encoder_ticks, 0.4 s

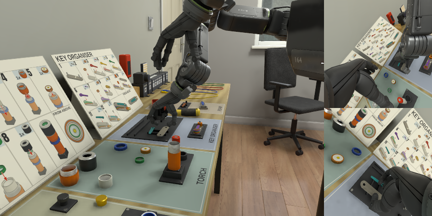R joints 102 13 -130 95 60 -66 120, 560 -68 31, 0 0 -100, 91 -41 0, 15, tips 14 20 90, 14 58 91, 6 37 62, -8 33 55, -17 33 50. L joints -56 140 61 103 105 -43 15, 541 93 242, 0 0 -100, -72 70 0, 81, tips 13 10 103, 18 -89 104, 3 -90 105, -11 -90 102, -24 -88 86. Torso joints 676. Base. Camera 661 693 307, -12 -95 -27, -99 13 -1
3207,2200,574,3131,2727,1301,3413,15,14,20,90,14,58,91,6,37,62,-8,33,55,-17,33,50,1410,3642,2738,3224,3237,1561,2219,81,13,10,103,18,-89,104,3,-90,105,-11,-90,102,-24,-88,86,676,0,0,2048

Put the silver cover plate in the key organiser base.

3195,2200,571,3126,2712,1303,3420,15,14,20,90,14,58,91,6,37,61,-8,33,54,-17,33,50,1409,3642,2737,3224,3236,1562,2219,81,13,10,103,18,-89,104,3,-90,105,-11,-90,102,-24,-88,86,677,0,0,2048
